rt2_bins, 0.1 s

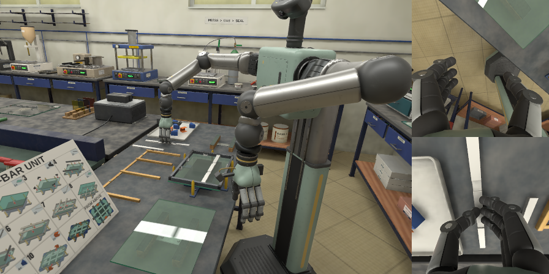R 515 -462 884, 0 0 -100, 48 88 0, 0, tips 0 -9 145, 23 7 146, 0 7 147, -23 7 147. L 410 376 989, 0 1 -100, 2 -100 -1, 89, tips 0 54 145, 23 -52 147, 0 -53 147, -23 -52 147. Base. Camera 715 960 1456, -28 -89 -36, -96 29 3

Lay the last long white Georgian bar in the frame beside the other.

0 128 129 130 128 129 128 255 128 128 128 128 128 128 128 128 128 128 128 128 128 128 128 128 128 128 74 128 128 128 128 128 128 128 128 128 128 128 128 128 128 128
